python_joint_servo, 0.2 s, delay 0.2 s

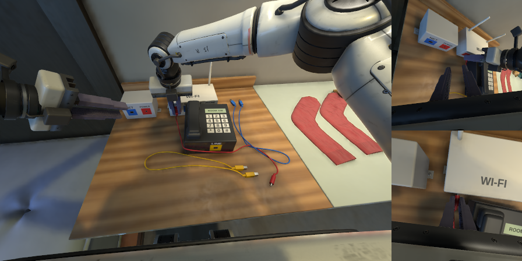R joints 109 -4 -118 66 -74 66 64, 571 44 51, 27 0 -96, 2 -100 0, 11. L joints 118 82 -111 130 94 -42 -109, 467 201 153, 55 -54 -64, 15 -69 71, 29. Torso joints 258. Base. Head -4 50. Camera 145 -6 423, 64 -5 -76, -7 -100 0
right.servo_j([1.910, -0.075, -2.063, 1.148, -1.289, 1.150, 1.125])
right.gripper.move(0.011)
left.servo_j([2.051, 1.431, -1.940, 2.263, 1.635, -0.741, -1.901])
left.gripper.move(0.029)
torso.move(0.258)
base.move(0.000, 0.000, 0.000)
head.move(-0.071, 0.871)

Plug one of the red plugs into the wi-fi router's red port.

right.servo_j([1.899, -0.086, -2.072, 1.109, -1.313, 1.129, 1.113])
right.gripper.move(0.000)
left.servo_j([2.048, 1.427, -1.942, 2.256, 1.638, -0.738, -1.906])
